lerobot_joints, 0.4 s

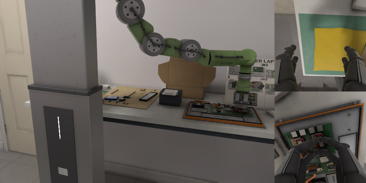R joints 61 35 34 20 143 108 -87, 349 -702 841, -4 -1 -100, -99 16 4, 5, tips 18 -9 145, 18 12 146, -18 6 143, -18 -5 145. L joints 30 -24 77 65 105 165 168, 406 384 936, 0 0 -100, 5 -100 0, 126, tips 18 74 147, 18 -74 147, -18 -74 147, -18 74 147. Torso joints 714. Base. Camera -844 -563 1220, 91 32 -26, 33 -94 1
{"right_j1.pos": 61.0, "right_j2.pos": 35.4, "right_j3.pos": 33.5, "right_j4.pos": 19.8, "right_j5.pos": 143.1, "right_j6.pos": 108.3, "right_j7.pos": -86.8, "right_grip.pos": 4, "right_thumb_x.pos": 18.2, "right_thumb_y.pos": -8.9, "right_thumb_z.pos": 144.7, "right_index_x.pos": 18.4, "right_index_y.pos": 11.6, "right_index_z.pos": 146.2, "right_middle_x.pos": -18.4, "right_middle_y.pos": 5.8, "right_middle_z.pos": 143.1, "right_ring_x.pos": -18.4, "right_ring_y.pos": -5.0, "right_ring_z.pos": 145.1, "left_j1.pos": 30.2, "left_j2.pos": -23.5, "left_j3.pos": 76.6, "left_j4.pos": 65.3, "left_j5.pos": 105.2, "left_j6.pos": 164.7, "left_j7.pos": 167.7, "left_grip.pos": 100, "left_thumb_x.pos": 18.4, "left_thumb_y.pos": 74.0, "left_thumb_z.pos": 146.6, "left_index_x.pos": 18.4, "left_index_y.pos": -74.1, "left_index_z.pos": 146.5, "left_middle_x.pos": -18.4, "left_middle_y.pos": -74.1, "left_middle_z.pos": 146.5, "left_ring_x.pos": -18.4, "left_ring_y.pos": 74.1, "left_ring_z.pos": 146.5, "t1.pos": 714.2, "forward.pos": 0.0, "left.pos": 0.0, "turn_left.pos": 0.0}

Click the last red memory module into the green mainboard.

{"right_j1.pos": 61.0, "right_j2.pos": 35.3, "right_j3.pos": 34.7, "right_j4.pos": 19.7, "right_j5.pos": 142.6, "right_j6.pos": 109.6, "right_j7.pos": -87.3, "right_grip.pos": 10, "right_thumb_x.pos": 18.2, "right_thumb_y.pos": -14.1, "right_thumb_z.pos": 146.8, "right_index_x.pos": 18.4, "right_index_y.pos": 14.5, "right_index_z.pos": 147.0, "right_middle_x.pos": -18.4, "right_middle_y.pos": 14.1, "right_middle_z.pos": 146.9, "right_ring_x.pos": -18.4, "right_ring_y.pos": -14.1, "right_ring_z.pos": 147.0, "left_j1.pos": 30.1, "left_j2.pos": -23.5, "left_j3.pos": 76.5, "left_j4.pos": 65.4, "left_j5.pos": 105.2, "left_j6.pos": 164.6, "left_j7.pos": 167.8, "left_grip.pos": 100, "left_thumb_x.pos": 18.4, "left_thumb_y.pos": 74.0, "left_thumb_z.pos": 146.6, "left_index_x.pos": 18.4, "left_index_y.pos": -74.1, "left_index_z.pos": 146.5, "left_middle_x.pos": -18.4, "left_middle_y.pos": -74.1, "left_middle_z.pos": 146.5, "left_ring_x.pos": -18.4, "left_ring_y.pos": 74.1, "left_ring_z.pos": 146.5, "t1.pos": 714.3, "forward.pos": 0.0, "left.pos": 0.1, "turn_left.pos": 0.0}
